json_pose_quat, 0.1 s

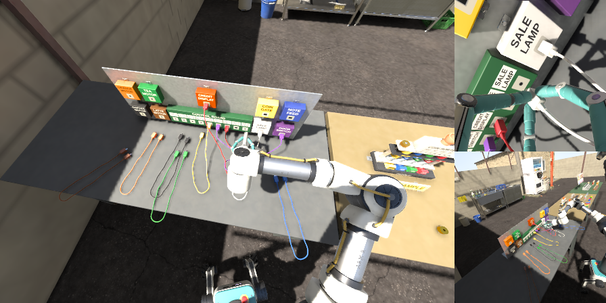R 794 -172 95, 81 -31 -50, -47 18 -86, 8, tips 0 -4 197, 13 6 199, -12 6 199. Base. Camera 401 -16 751, 45 -8 -89, -18 -98 0
{"arm": {"position": [0.794, -0.172, 0.095], "rotation": [0.282, -0.494, 0.713, -0.410], "gripper": 0.008, "thumb": [0.000, -0.004, 0.197], "index": [0.013, 0.006, 0.199], "middle": [-0.012, 0.006, 0.199]}, "base": [0.000, 0.000, 0.000]}

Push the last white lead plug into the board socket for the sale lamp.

{"arm": {"position": [0.817, -0.173, 0.089], "rotation": [0.286, -0.495, 0.711, -0.410], "gripper": 0.010, "thumb": [0.000, 0.006, 0.194], "index": [-0.013, -0.003, 0.189], "middle": [0.013, -0.003, 0.189]}}
